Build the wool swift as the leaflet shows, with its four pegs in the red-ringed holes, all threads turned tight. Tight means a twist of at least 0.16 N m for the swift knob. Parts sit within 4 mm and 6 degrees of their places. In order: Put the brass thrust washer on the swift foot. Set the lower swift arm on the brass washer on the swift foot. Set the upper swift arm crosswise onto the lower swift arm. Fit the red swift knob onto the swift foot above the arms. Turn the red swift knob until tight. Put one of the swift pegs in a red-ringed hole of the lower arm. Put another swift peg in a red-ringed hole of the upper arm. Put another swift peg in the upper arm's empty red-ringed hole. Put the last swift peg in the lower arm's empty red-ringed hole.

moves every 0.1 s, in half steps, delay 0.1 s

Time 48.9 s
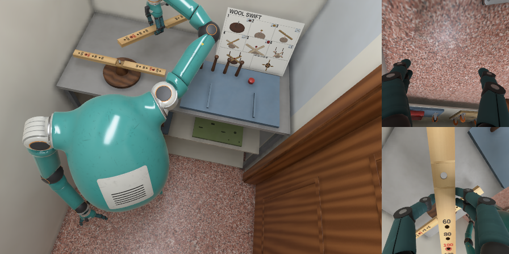C564 R481708481500600500564499423029t500476645i512523647m488523646e540674442 L395910273511596475598493516126t500575645i512426647m488426647e371787317

R486508486501492498500
R471518471501484498500t500530486i500474489m500477492
R456528459503478499500
R447534449503472499500
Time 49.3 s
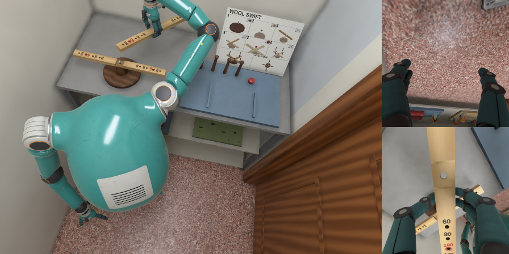C564 R477711477501600500570499428029t500476645i512523647m488523646e539675443 L395910273511596475598493516126t500575645i512426647m488426647e371787317

R440538444503468499500
R439540442501466498500
R439540442501466498500e467500519
R439540442503468499500e460496519
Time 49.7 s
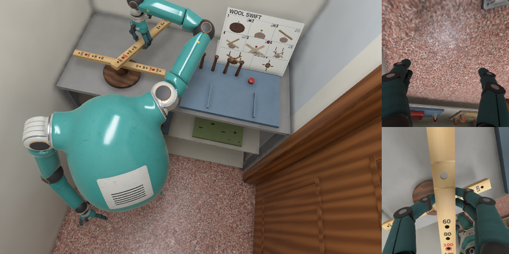C564 R464720465502600502585499447029t500476645i512523647m488523646e535676446 L395910273511596475598493516126t500575645i512426647m488426647e371787317

R439538442503468499500
R441538442503468499500
R446534446503470499500
R453530456502474501500
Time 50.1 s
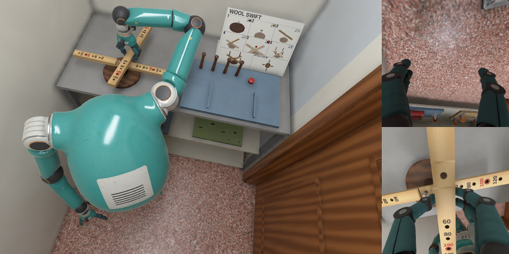C564 R450729452502600505595499469029t500476645i512523647m488523646e525676451 L395910273511596475598493516126t500575645i512426647m488426647e371787317

R466522467502482501500
R478514479502488501500
R489510489500494500500
R497506497
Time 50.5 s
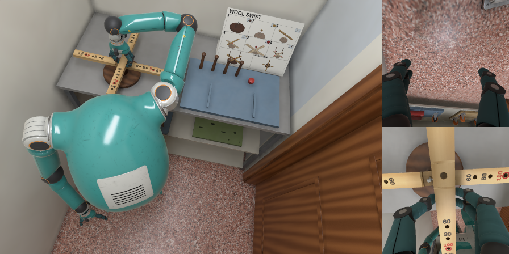C564 R443733446502600506598500482029t500476645i512523647m488523646e516678454 L395910273511596475598493516126t500575645i512426647m488426647e371787317

R500502500
hold
hold
hold
